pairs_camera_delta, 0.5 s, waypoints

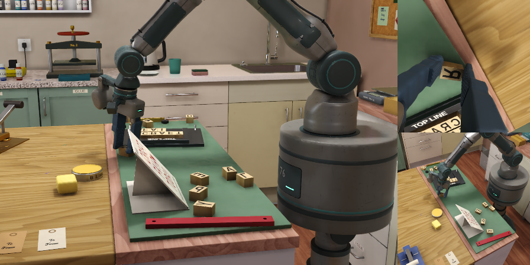R -228 36 1452, -16 93 35, -79 -33 51, 38. Base. Camera 429, 0 -97 -24

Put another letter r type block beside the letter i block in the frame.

position x=+11 y=-55 z=-3 rotation rx=+0.0 ry=-8.0 rz=-1.9 grip=-6 | base forward=+0 left=+0 turn_left=+0.0
